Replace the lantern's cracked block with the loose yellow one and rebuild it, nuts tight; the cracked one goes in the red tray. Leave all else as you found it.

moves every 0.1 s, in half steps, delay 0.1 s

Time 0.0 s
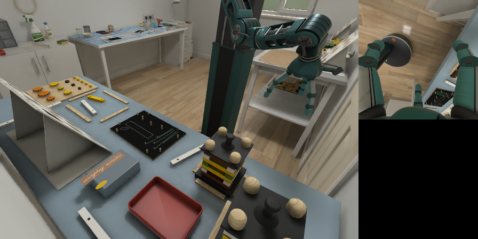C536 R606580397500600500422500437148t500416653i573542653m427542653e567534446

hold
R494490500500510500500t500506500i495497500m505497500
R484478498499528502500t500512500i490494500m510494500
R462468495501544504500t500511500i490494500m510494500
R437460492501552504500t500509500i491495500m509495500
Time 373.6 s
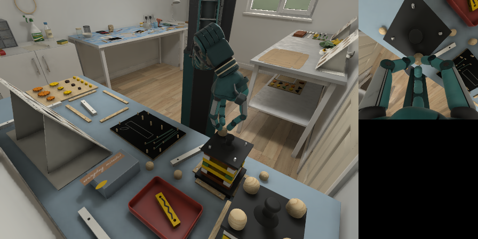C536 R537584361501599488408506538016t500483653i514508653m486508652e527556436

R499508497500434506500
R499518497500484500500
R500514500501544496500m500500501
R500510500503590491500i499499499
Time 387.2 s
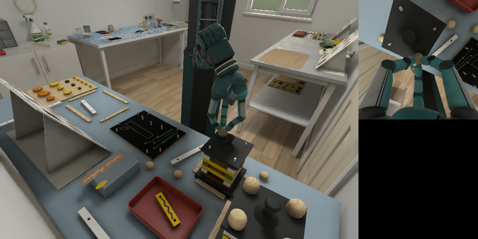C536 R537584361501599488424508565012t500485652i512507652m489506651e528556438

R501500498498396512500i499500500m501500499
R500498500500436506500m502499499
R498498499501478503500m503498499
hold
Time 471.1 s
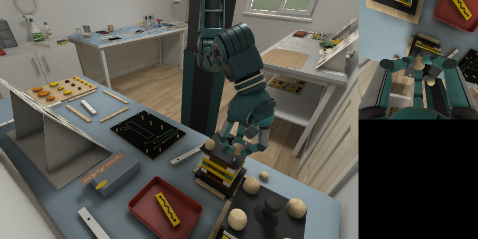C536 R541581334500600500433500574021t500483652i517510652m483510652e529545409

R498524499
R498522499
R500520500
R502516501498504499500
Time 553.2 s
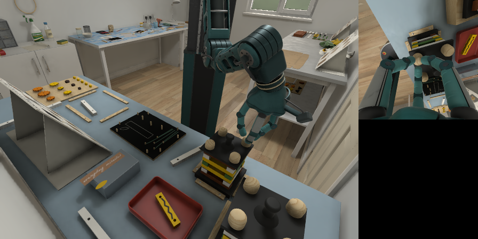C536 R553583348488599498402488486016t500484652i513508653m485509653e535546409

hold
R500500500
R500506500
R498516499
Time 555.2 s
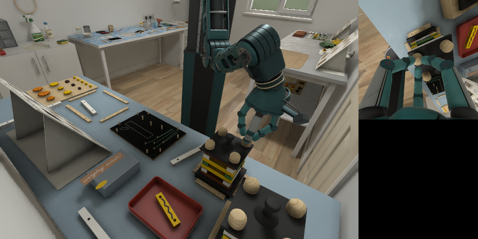C536 R553583348487599498401487504017t500484652i514508653m484509652e535547411

R497516501499514497500
R497510501492570499500m502499500
R497508501489602500500t500501501m504498500
R498508499487612500500m505497500
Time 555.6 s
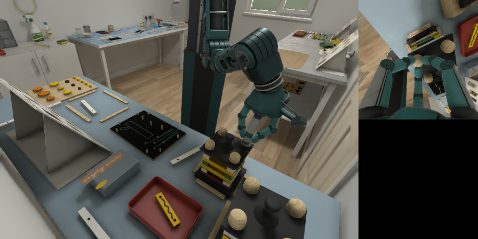C536 R553585348488599499402488518017t500483652i514508653m485509653e534547412

R498508499485614499500t500502501i499499499m506496500
R500510500485614499500t500503500i498499499m507496499
R500504500488588498500i497499498m507496497
R501496498494544500500
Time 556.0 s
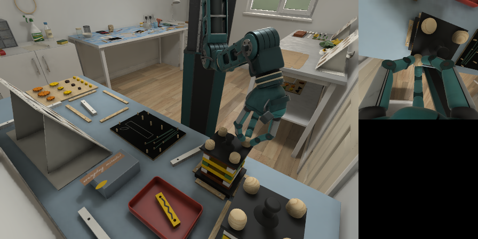C536 R553584349488599499446494584016t500483654i514508653m487508654e536552422

R501492496499488502500
R501494496508434503500t500502497i501501501m498501498
R498498499512402502500t500500496m496502498
R498498499513390500500t500499498m493504499
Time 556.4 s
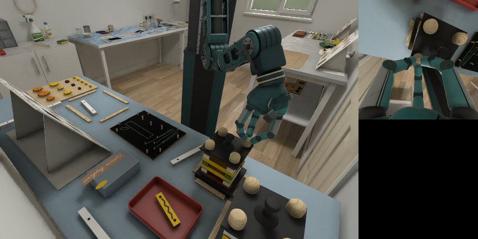C536 R553583348487599499429491570012t500486652i513507652m488507651e536551421

R499498497513388498500t500499501m496502501
R501498498515390499500t500499502m500500501
R501504498511414500500m502499501
R499514497504458499500m503498501
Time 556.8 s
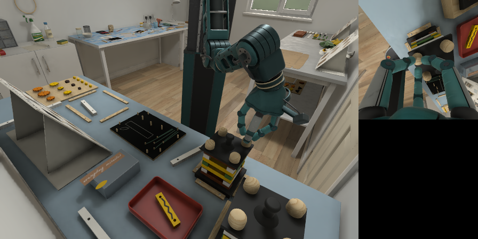C536 R553583348487599499401487496017t500484652i514508653m484509652e535547411

R498516499500514500500
R497510501492570499500
R497508501488602498500t500500501i499500500m504497500
R497508501488612498500m506496498
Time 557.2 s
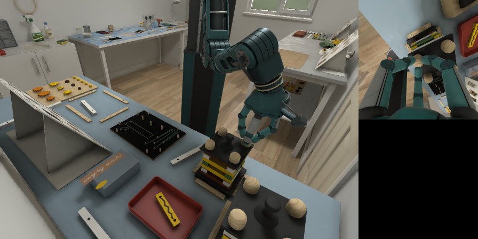C536 R553585348488599498402488518018t500484652i515509653m484509653e535547412

R498508499487614500500i497498499m507496497
R498510499485614501500t500502500m508495496
R501504498487588500500t500503500i495497498m508495496
R501494498494544500500
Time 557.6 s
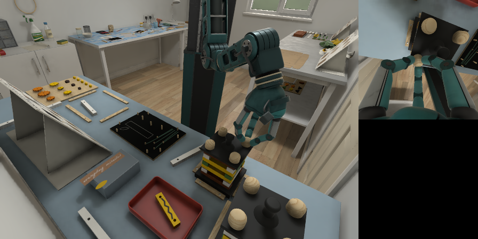C536 R553585349488599499446494584017t500483653i515508653m486508653e536552422

R501490498500488500500
R501494498506434500500t500502498i501500500m498501501
R499498497510402502500t500501496m495503501
R499500497512392502500t500500498i504502501m491505503
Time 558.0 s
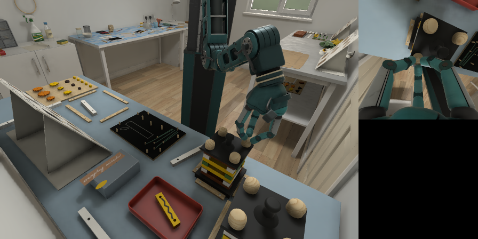C536 R553584349488599499429492570011t500485653i512507652m489506652e536552422

R499498497515388501500t500499500i502501500m495503501
R501498498515388499500m500500501
R501498498511414498500t500499501i499500500m503498499
R501498498504458499500
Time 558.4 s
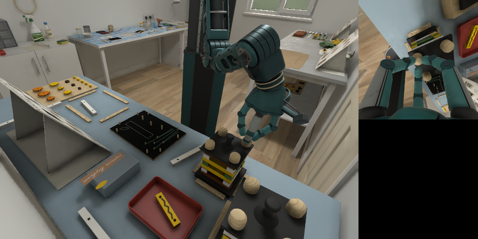C536 R553583348487599499401487504018t500484652i514508652m483510653e535547411

hold
hold
hold
R498510499
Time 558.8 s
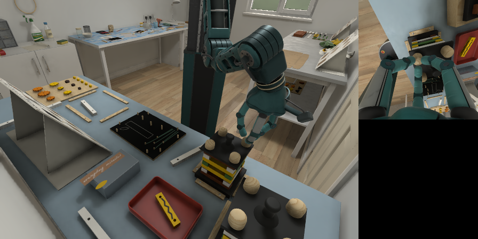C536 R553583348488599498402488485016t500484652i514508652m486508653e535545409

R498520499500508500500
R498516499496546501500
R497510501490588498500t500500501m502499500
R497508501485608499500t500501501m504498499
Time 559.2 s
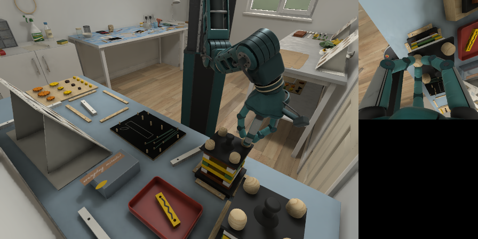C536 R553585348488599499401488509017t500484652i514508652m485509653e535546411

R498508499487612500500t500502502m505497499
R500508500487612500500m506496499
R500508500485604499500t500503500i498499499m507496498
R500500500489566500500t500503498m508496497
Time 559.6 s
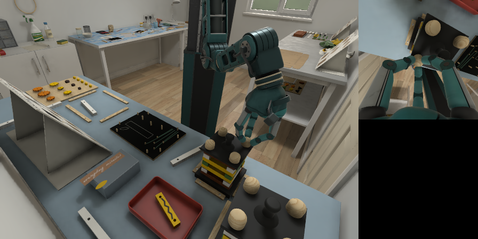C536 R553585348488599499439493579017t500484654i514508653m485508653e536551421

R500492500497518501500
R501494498506460502500t500501498i499500500m500500499
R499496497510412502500t500499498m497502499
R498498499513392500500m494504500
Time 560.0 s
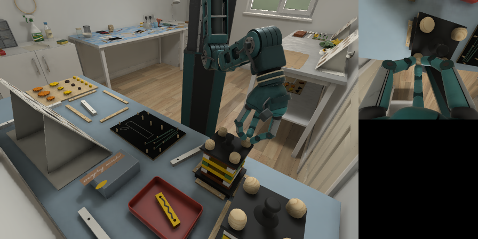C536 R553584348487599499437492577012t500486652i513508652m489507652e536552422

R498498499513388500500t500499500m496502500
R501500498513388500500m499500501
R501502498513396500500t500500501m502499501
R501508498509436499500
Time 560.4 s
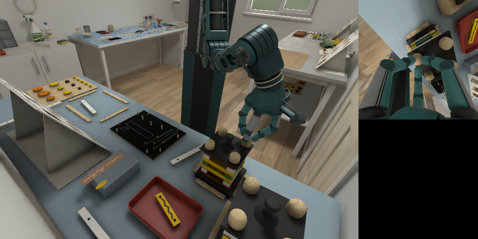C536 R553584348487599498401487504017t500484652i513508652m484509652e535548413

R498516499504486499500
R497514501496544499500
R497510501490588498500t500500501i501500500m503498499
R497510501487608500500m504498498
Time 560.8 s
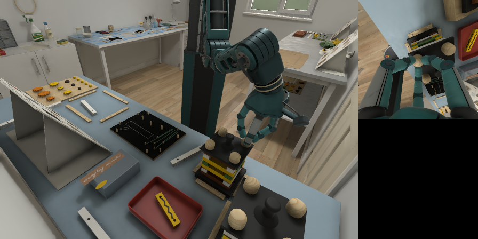C536 R553585348488599498401488508017t500484652i514508653m485509653e534546411

R498510499487614500500m505497497
R498510499487614500500i499499499m506496497
R500506500485606499500t500502500i498499499
R500498500489568500500t500503500i497498499m507496498
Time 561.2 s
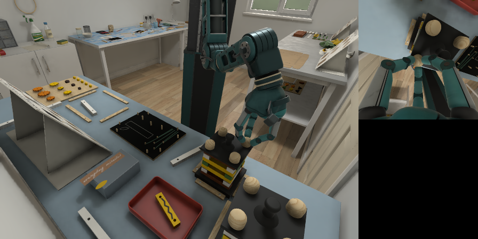C536 R553585348488599500438493579017t500483653i515509653m486508652e536551421

R501490498496518501500
R501492498504460501500t500502498i499499500m499501501
R499496497510414502500t500502497m497502501
R499498497513394500500t500500499m494503502
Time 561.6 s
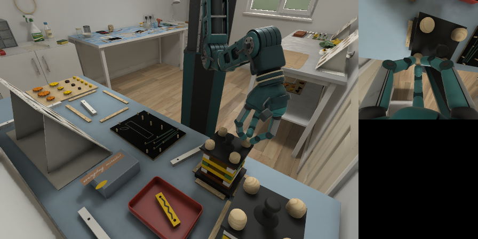C536 R553584349487599499436493577012t500485653i513507652m488507652e536552422

R501498498513390500500t500499500m497502501
R501498498515390501500m501500500
R501500498513396500500
R500510500509436499500
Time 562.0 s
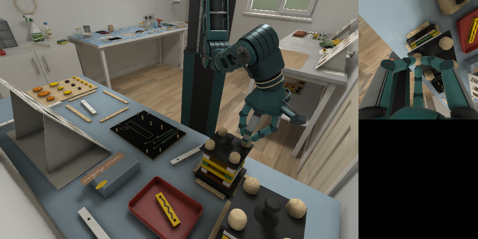C536 R553583348487599499402487515016t500485652i513507652m484509653e535547413

R498518499503484499500
R496514499496542499500i501501500
R497510501490590498500t500500501m502499499
R498508499487610500500m504498498
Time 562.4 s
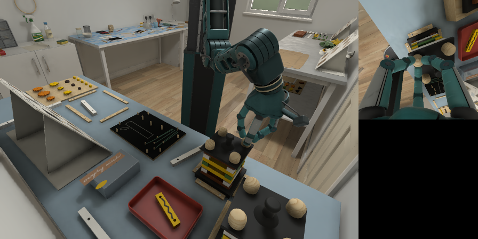C536 R553585348488599499401488499017t500484652i514508653m485509653e534546411

R498508499487614500500t500501502m505497498
R498508499485614499500t500502501i498499499m506497497
R498506499485606499500t500503500i497498499m507496497
R500498500489566500500t500506498i496498499m507496497
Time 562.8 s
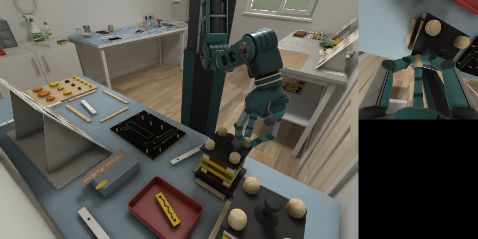C536 R553585348488599500439493579018t500482655i515509653m486508652e536551421

R501490498496518501500
R501490498504460501500t500503497i499499500m500500501
R499496497510414502500t500501497m497501502
R499498497512394502500t500498497m495503503
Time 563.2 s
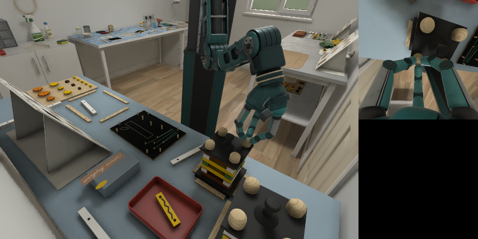C536 R553584348488599499436493576011t500486652i513507652m488507652e536552422

R501498498513390500500t500498500m497502501
R500500500515390501500m499500500
R501500498513396500500t500500502m501499499
R501498498509436499500t500500501
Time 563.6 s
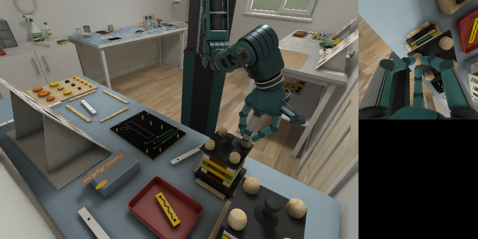C536 R553584348487599498401487505016t500484652i513508653m485509653e535548413

R500498500504478499500
hold
hold
R498510499
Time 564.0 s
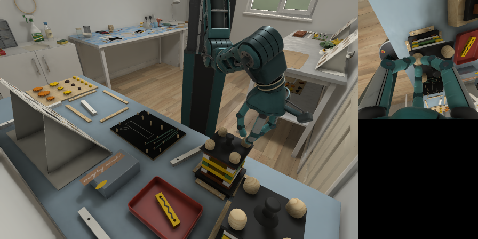C536 R553583348488599499402488485015t500484652i513508653m486508653e535545409

R499518497498508499500
R498516499494546500500
R497510501490588498500i501500500
R497508501488608498500t500502501m504498499
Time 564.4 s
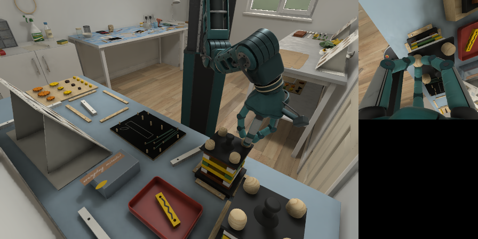C536 R553585348488599498401488508017t500483652i514508653m485509653e535546411

R500508500487612500500i500500499m505497498
R500508500487612500500t500503501i499499499m506496498
R498508499485606499500t500504499i497499498m507496497
R500498500489566500500t500504498i496498498m508495496
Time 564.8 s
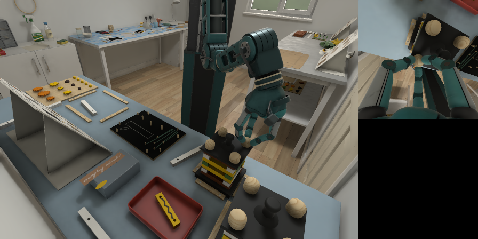C536 R553585348489599500439493579017t500484654i515509652m485509653e536551421

R502490501497516501500
R501492498506460502500t500500498i500500501m499500500
R499496497510414502500t500498499m496502502
R498500499512394502500t500497500m491505504
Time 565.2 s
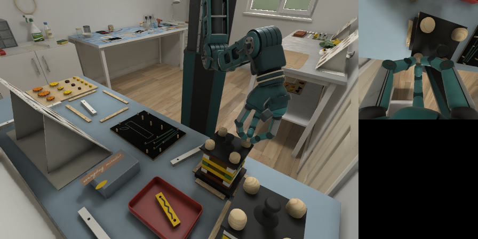C536 R553584348488599499436493577011t500486652i513507652m489506651e536552422

R498500499513390500500t500499501m496502502
R501500498515388501500m499500500
R501500498513396500500m503499499
R501508498509436499500
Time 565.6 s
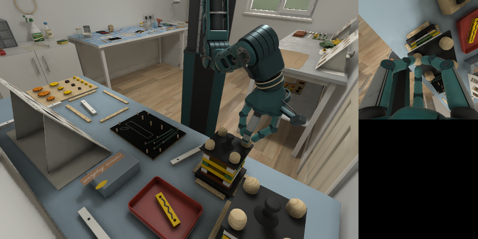C536 R553584348487599498401487504017t500484653i514508653m484509653e535548413

R498516499503486499500
R496514501496542499500m502499499
R497510501490588498500m503498499
R498508499487610500500t500501500i499499499m505497498
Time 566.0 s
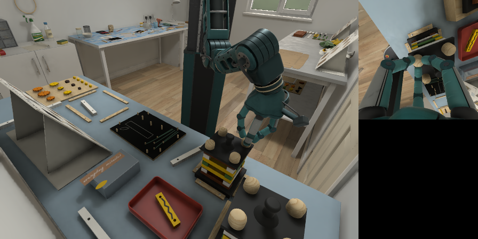C536 R553585348488599499401488508018t500483653i515508653m485509653e534546411

R498508499487614500500t500503500i498499499m506496498
R498508499485614499500t500504499i497498498m507496497
R500506500485606499500t500505498i496498498m508495497
R500498500489566500500t500506497i495497498
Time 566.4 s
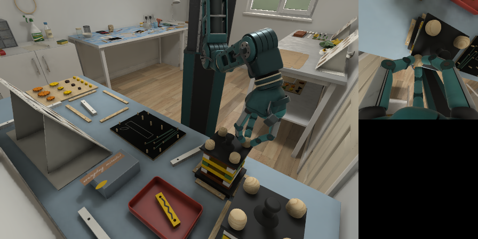C536 R553585348488599500439493579017t500483653i515508653m486508652e536551421

R501490498496518501500
R501492498504460501500t500501499i499500500m499500500
R499496497510414502500t500498501i502501501m497502501
R499498497513394500500m493504502
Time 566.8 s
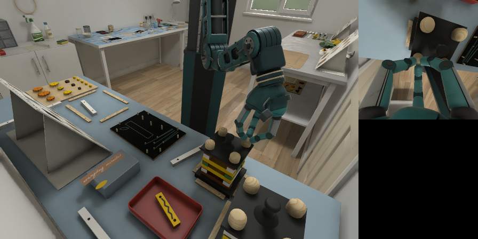C536 R553584349487599499436492576010t500486651i512507652m489507652e536552422

R499498497513390500500m497502501
R501500498513390500500m499500500
R501502498513398500500m502499500
R501508498509436499500
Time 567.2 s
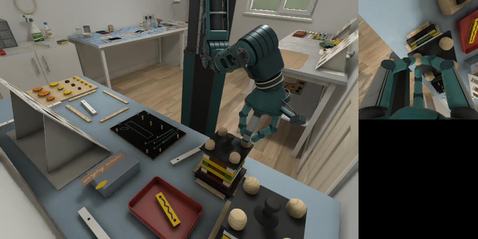C536 R553584348487599498401488505017t500484653i514508653m484509653e535548413

R498516499503484499500
R497514501496542501500m502499499
R497510501489590500500i499500500m503498499
R498508499487610500500m505497497
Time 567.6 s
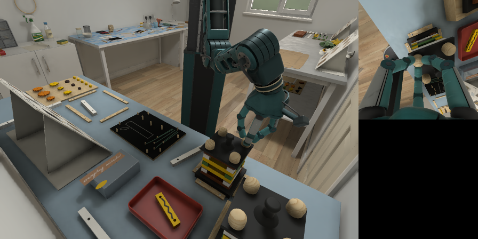C536 R553585348488599499401488508018t500483653i515509653m485509653e535546411

R498508499486612497500t500502499i497498499m506496497
R498508499485614499500t500504499i496498498m507496497
R498506499485606499500t500505498i495497497m507496497
R501498498489568500500t500507498i494497497m508495497
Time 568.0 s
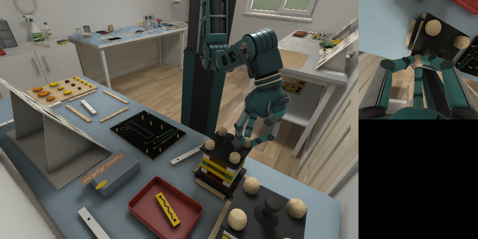C536 R553585348488599500439493579017t500483653i515508653m486508652e536551421

R503490499496518501500
R501490498504460501500
R499496497510414502500t500498500i502501501m497502501
R499500497513394500500t500493502i505503503m492504503
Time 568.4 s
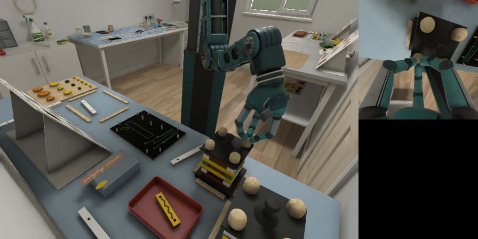C536 R553584349487599499436492577007t500488651i510506651m490506651e536552422

R499500497513390500500t500491502i506504503m489506504
R499500497513390500500t500498501i502501501m496502502
R501498498513396500500m501499500
R503498499509436499500t500503499i498499499m504498498
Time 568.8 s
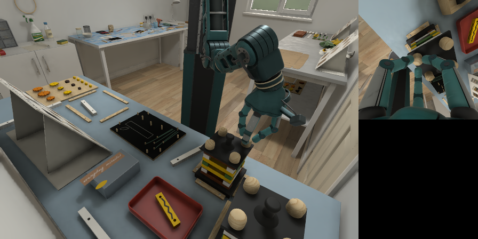C536 R553584348487599498401487505022t500481653i516509653m482511654e535548413

R501498498504478499500m504498498
hold
hold
R497510501
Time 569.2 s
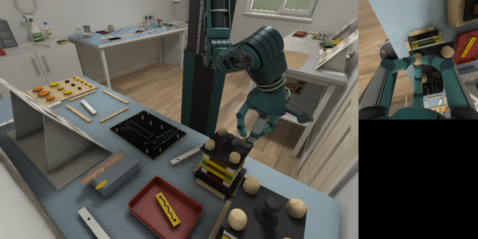C536 R553584348488599499402488485016t500484652i514508653m486508652e535545408

R498520499498508499500
R498516499494546500500
R497510501489588500500t500501500
R498508499487608500500t500503500m503498500
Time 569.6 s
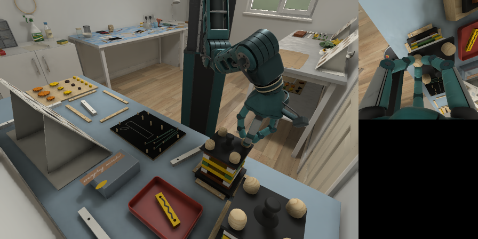C536 R553585348488599499401488509018t500483652i514508653m485509652e534546411

R498508499486612497500i498499499m504498500
R498508499485612499500t500505500m506497500
R500506500487604500500t500505500i497498499m507496499
R500498500491566501500t500506499i496498499
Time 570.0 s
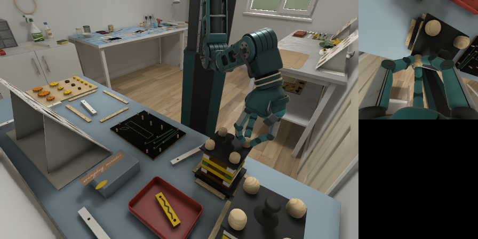C536 R553585348488599499439493579017t500483654i514508653m485508653e536551421

R501492498496518501500
R501494498504460501500t500501497i501500500m500500498
R498498499510414502500t500497497m498501497
R498500499512392502500t500494497m495503498
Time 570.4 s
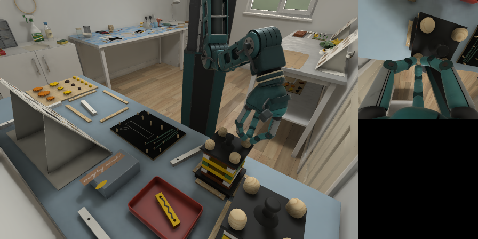C536 R553584348488599499437493577011t500487652i512507652m488507653e536552422

R500498500513388500500t500497500m497502499
R501498498515388501500t500500502m499500501
R501500498513398500500m501499501
R501510498509436499500
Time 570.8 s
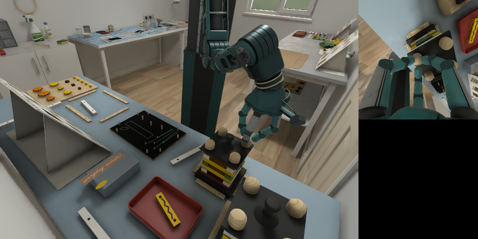C536 R553584348487599498402487515018t500482651i514508653m484509651e535548413

R498518499504484499500t500501500
R497514501496542499500m501499501
R497508501490590498500t500501500i499500500m503498501
R498508499487610500500t500502500i498499500m505497501
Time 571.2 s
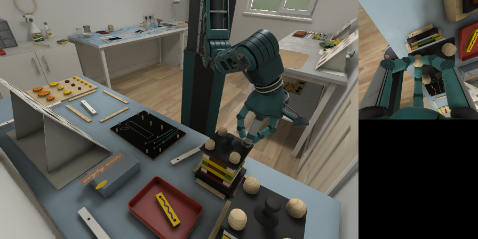C536 R553585348488599499401488508019t500483653i515509653m484509653e534546411

R498508499485612499500t500504499i497498499m507496499
R498508499485614499500t500506499i496497499m508495498
R499506497485606499500t500508498i495497498m508495496
R501498498489566500500t500509497i494497498m508495495
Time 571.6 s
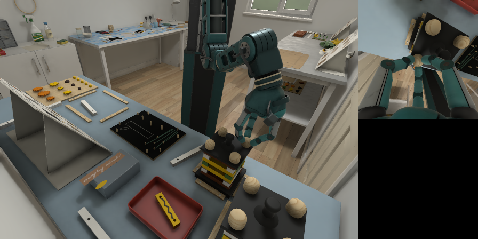C536 R553585349488599500439493579017t500482654i515508653m486508654e536551421

R501492498496518501500
R499492497504460501500t500500499i500500499m499500499
R499496497510414502500t500496499m497502500
R499500497513394500500t500491500i503502500m494504501
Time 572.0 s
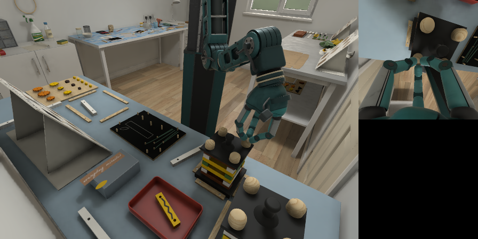C536 R553584348487599499436493577010t500487652i512507652m489507651e536552422

R501500498513390500500t500497501m497502501
R501498498513388500500t500500501m500500501
R501500498513396500500m502499500
R498510499509436499500t500502500
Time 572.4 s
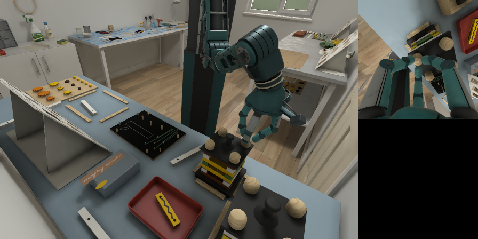C536 R553584348487599498401487504018t500482653i514508652m485509653e535548413

R498516499503486499500
R497512501496544501500
R497510501489588500500t500502500m503499500
R498508499487610500500i499499501m504498500
